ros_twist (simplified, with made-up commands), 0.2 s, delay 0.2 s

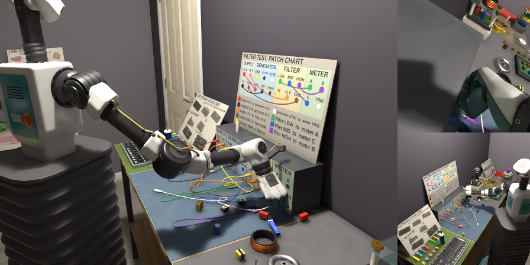R 330 -703 37, 27 1 -96, -59 -79 -17, 0, tips 18 37 105, 18 57 107, 6 45 63, -10 43 56, -22 42 51. Base. Camera -617 -922 637, 83 47 -32, 48 -88 -3

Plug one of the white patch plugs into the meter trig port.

twist: {linear: {x: 0.019, y: -0.011, z: 0.003}, angular: {x: 0.00, y: 0.00, z: 0.00}}
gripper: {position: 0.000}
thumb: {thumb_x: 0.000, thumb_y: 0.000, thumb_z: 0.000}
index: {index_x: 0.000, index_y: 0.000, index_z: 0.000}
middle: {middle_x: 0.000, middle_y: 0.000, middle_z: 0.000}
ring: {ring_x: 0.000, ring_y: 0.000, ring_z: 0.000}
little: {little_x: 0.000, little_y: 0.000, little_z: 0.000}
cmd_vel: {linear: {x: 0.000, y: 0.000}, angular: {z: 0.00}}
